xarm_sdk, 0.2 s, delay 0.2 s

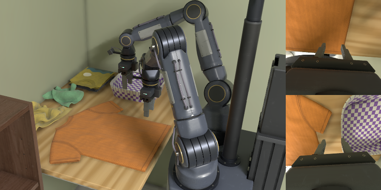R 494 -265 115, 0 1 -100, 0 -100 -1, 52. L 330 -111 93, 0 0 -100, 0 -100 0, 52. Base. Camera -86 1117 866, 30 -83 -48, -93 -36 3
right.set_servo_cartesian([493.9, -264.6, 114.8, -179.7, 0.2, -0.1])
right.set_gripper_position(398)
left.set_servo_cartesian([330.3, -111.0, 93.1, -179.9, -0.1, 0.0])
left.set_gripper_position(398)
base.move(0.0, 0.0, 0.0)

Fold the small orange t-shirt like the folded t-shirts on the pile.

right.set_servo_cartesian([540.2, -242.0, 66.1, -179.9, 0.1, -0.2])
right.set_gripper_position(329)
left.set_servo_cartesian([289.8, -132.4, 56.4, -180.2, -0.1, 0.0])
left.set_gripper_position(329)
base.move(0.0, 0.1, 0.0)
